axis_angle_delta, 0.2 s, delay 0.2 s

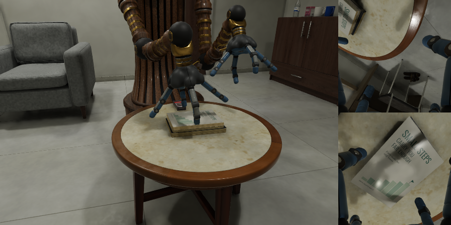R 797 -48 486, 1 13 -99, 100 -3 1, 156, tips 0 -88 179, 145 0 158, 0 87 179, -145 0 159. L 676 240 579, 47 0 -88, -88 4 -47, 156, tips 0 88 179, 146 0 157, 0 -88 179, -146 0 157. Camera 1562 -292 813, -90 19 -38, 21 98 -1

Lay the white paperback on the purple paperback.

right position: -2.9 -6.0 3.2; rotation: -0.35 -0.93 -0.08 6.9; gripper: 15.6; thumb: 0.0 0.0 0.0; index: 0.0 0.0 0.0; middle: 0.0 0.0 0.0; ring: -0.2 0.0 -0.2
left position: 0.0 0.0 0.0; thumb: 0.0 0.1 0.0; index: -0.1 0.0 0.0; middle: 0.0 -0.1 0.0; ring: 0.1 0.0 0.0
